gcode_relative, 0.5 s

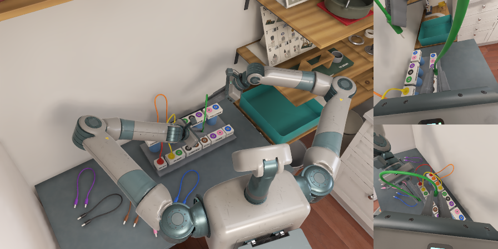R 630 -80 388, 28 59 -75, 91 -42 0, 13. L 567 -33 252, 34 -67 -66, -93 -34 -13, 13. Base. Camera -345 375 1559, 59 -21 -78, -30 -95 3

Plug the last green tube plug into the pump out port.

T1 G91 G1 X6.6 Y2.8 Z-5.6 A0.0 B0.0 C1.0 S0.3
T2 G91 G1 X2.7 Y7.5 Z-4.7 A-0.2 B0.3 C2.0 S0.0
